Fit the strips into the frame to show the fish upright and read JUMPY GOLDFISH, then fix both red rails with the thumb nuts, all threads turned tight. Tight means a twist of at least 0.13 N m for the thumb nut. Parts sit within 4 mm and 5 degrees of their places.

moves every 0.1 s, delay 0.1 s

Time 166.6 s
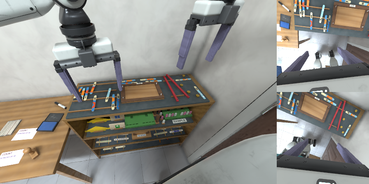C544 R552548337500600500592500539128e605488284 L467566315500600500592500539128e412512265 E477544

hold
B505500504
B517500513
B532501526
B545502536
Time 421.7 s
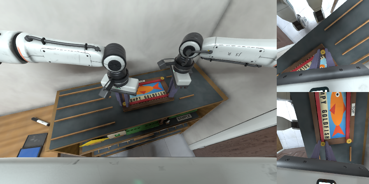C555 R542613326501600500501500600018e606533289 L483613311500600500403500522020e411529298 E500554

R500500501500502500510
R500500501500502500509
hold
hold
R500499499
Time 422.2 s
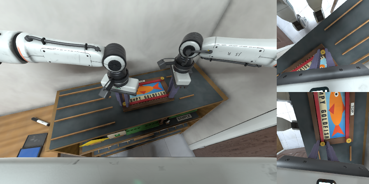C555 R542613327501600500503500600027e605533289 L483613311500600500403500522020e411529298 E500554

R500492499
R500485501500499500500e501490499
R498486509500492500500e495490503
R495491519500483500500
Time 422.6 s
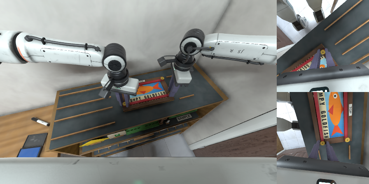C555 R542609327500600500503500600027e606531289 L483613311500600500403500523020e411529298 E500554

R491495532500473500500
R489497540500465500500
R489500541500464500500
R489502537500467500500
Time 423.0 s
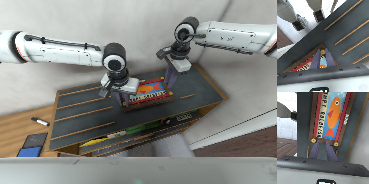C555 R538606340500600500465500594027e597530294 L483612311500600500403500523020e411529298 E500554

R492506529501473500500
R495508521501481500500
R498506511501490500500
R499502504
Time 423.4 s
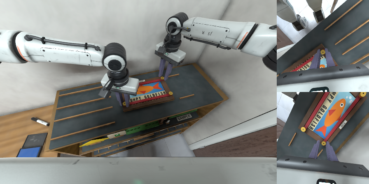C555 R534608353501600499429501571027e585533299 L483612311499600500403499523020e411529298 E500554

hold
hold
hold
hold
R501502500
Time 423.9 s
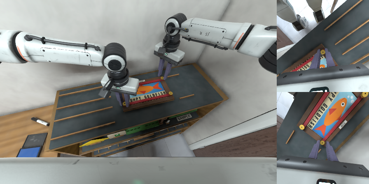C555 R534608354501600500429500570027e585533299 L483612311500600500403500523020e411529298 E500554

R502504499
R501506499
R500506500
R500505500
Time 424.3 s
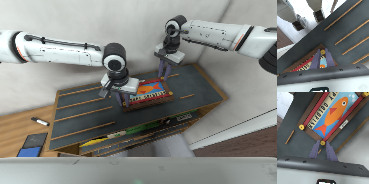C555 R535610353501600500429500570027e586534299 L483612311500600500403500523020e411529298 E500554

R500505500
R500504500
R500502500
R500501500
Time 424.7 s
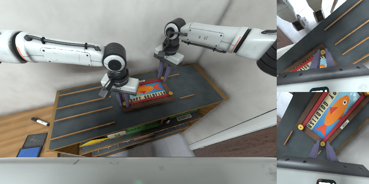C555 R535612353501600500429500570027e586535299 L483612311499600500403499523020e411529298 E500554

R500501500500500500473 L501500500500500499500
hold
hold
R500500500
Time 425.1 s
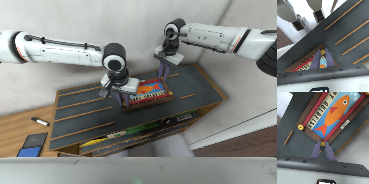C555 R535612353501600500429501570020e585535299 L483612311500600500403500523020e411529298 E500554

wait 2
R500500500500514501500
R500500500500528501500
R500500500500533500500
R500500500500531500500
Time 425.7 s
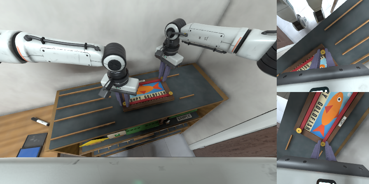C555 R535612353500600500444500583019e586535299 L483612311500600500403500523020e411529298 E500554

R500500500500520500500
hold
hold
R501500500500502500511 L501500500500500500510
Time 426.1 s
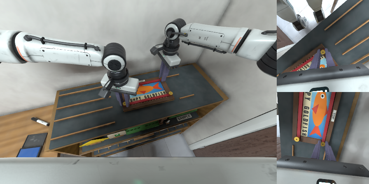C555 R535612353500600500470500595018e586535299 L483612311500600500403500523020e411529298 E500554

hold
hold
R500500500
R499498500 L499499500
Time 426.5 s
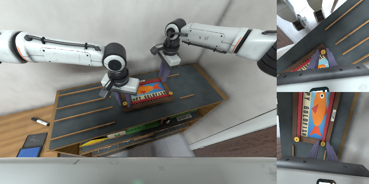C555 R535612353500600500471500596029e586535299 L484612311500600500403500523030e411529298 E500554

R499490500 L499491500
R501482499 L498482499
R507483495500498500500 L494483494
R514488490500496500500 L490487488
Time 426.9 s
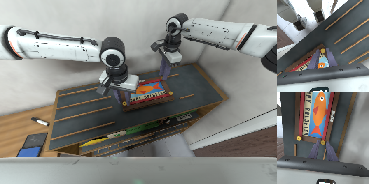C555 R536606353500600500470500595029e588532299 L482607309500600500403500523030e410526297 E500554

R524486484500495500500 L484486483
R530482478500494500500 L479483477e477487487
R534479476499493500500 L477480474
R535480475499493500500 L476480473
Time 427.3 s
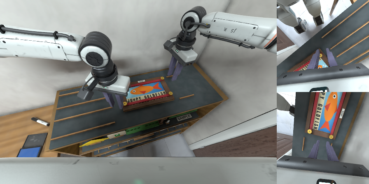C555 R548599344500600501461500592029e602529291 L474599300500600501403500523030e400522291 E500554

R532482477499494500500 L478482475
R528484480499494499500 L481483478
R522487485499495499500e518492483 L485487483
R516491489499497500500 L489491489
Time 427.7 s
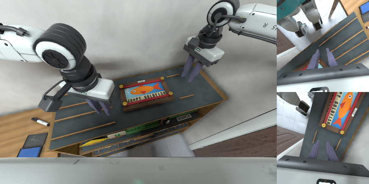C555 R561592335500600500453500588029e614526282 L466592291500600501403500523030e391519284 E500554

R508495494 L494496494
hold
hold
hold
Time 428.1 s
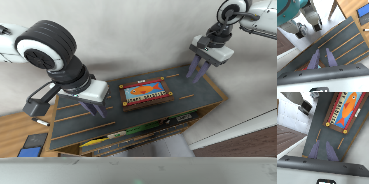C555 R563591334500600500452500588029e615525280 L464591289500600500403500523030e389518282 E500554

hold
hold
hold
hold
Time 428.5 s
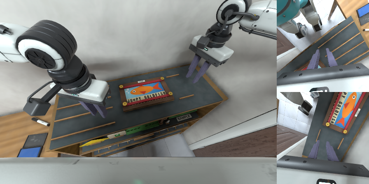C555 R563591334500600500452500588029e615525280 L464591289500600500403500523030e390518283 E500554

hold
hold
hold
hold
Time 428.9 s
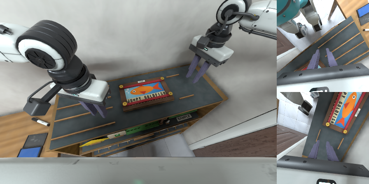C555 R563591334500600500453500588029e615525280 L464591289500600500403500523030e390518283 E500554

done
